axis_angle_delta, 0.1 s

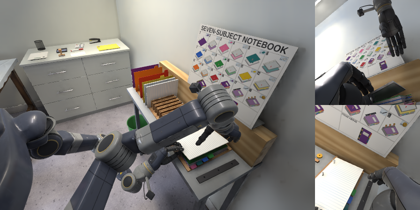R 613 -83 179, -9 20 -97, 99 -4 -10, 96, tips 15 -12 123, 21 106 124, 4 106 125, -13 107 122, -28 104 102. L 553 6 45, 98 -8 -17, -18 -23 -96, 2, tips 14 -37 125, 21 -53 125, 4 -55 126, -13 -56 123, -27 -54 109. Base. Camera 277 -321 594, 37 71 -60, 88 -47 -1

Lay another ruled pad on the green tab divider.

right position: -0.1 0.0 0.1; rotation: -0.60 -0.79 0.08 0.1
left position: -2.1 2.5 0.7; rotation: -0.99 -0.05 0.16 3.2; gripper: 0.7; thumb: 0.0 0.3 0.0; index: 0.0 -0.3 0.0; middle: 0.0 -0.3 0.0; ring: 0.0 -0.3 0.0; little: 0.0 -0.4 0.0
base: 0.0 0.0 0.0
